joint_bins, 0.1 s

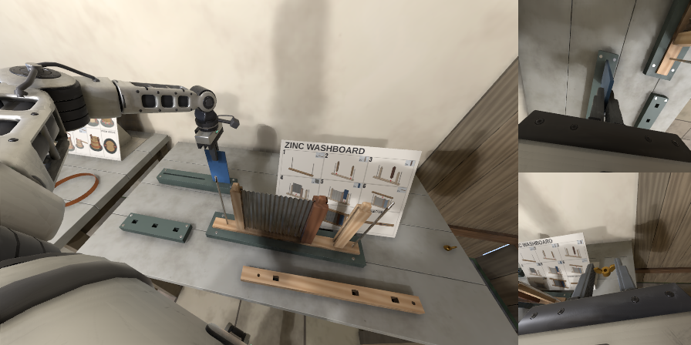R joints 96 96 -104 102 -47 26 -50, 496 -431 332, 82 39 -41, 43 -90 0, 35. L joints 95 56 -112 78 97 -73 -56, 499 379 180, 1 0 -100, -97 -23 -1, 4. Torso joints 466. Base. Head 24 45. Camera 115 33 582, 65 29 -70, 41 -91 0

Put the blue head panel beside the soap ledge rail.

128 128 128 128 128 128 128 58 131 129 129 130 128 124 128 0 128 128 128 128 128 128
